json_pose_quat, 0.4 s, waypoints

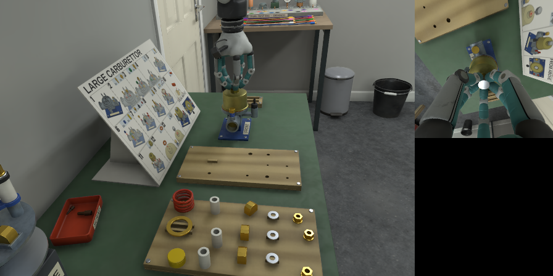R 656 -171 155, 0 0 -100, 56 -83 0, 18, tips 0 -17 147, 16 -5 146, 10 14 147, -10 14 146, -16 -5 146. Base. Camera 298 615 492, 44 -74 -51, -88 -47 -7
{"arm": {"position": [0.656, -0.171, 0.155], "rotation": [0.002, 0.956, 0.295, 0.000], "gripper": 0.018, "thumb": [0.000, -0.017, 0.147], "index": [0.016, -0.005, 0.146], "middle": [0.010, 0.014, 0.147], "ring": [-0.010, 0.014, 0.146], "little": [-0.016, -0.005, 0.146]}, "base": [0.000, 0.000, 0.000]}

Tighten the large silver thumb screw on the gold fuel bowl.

{"arm": {"position": [0.655, -0.172, 0.154], "rotation": [0.002, 0.992, -0.126, -0.001], "gripper": 0.003, "thumb": [0.000, -0.003, 0.139], "index": [-0.001, 0.001, 0.136], "middle": [-0.002, -0.001, 0.136], "ring": [0.000, -0.003, 0.135], "little": [0.001, -0.002, 0.136]}}
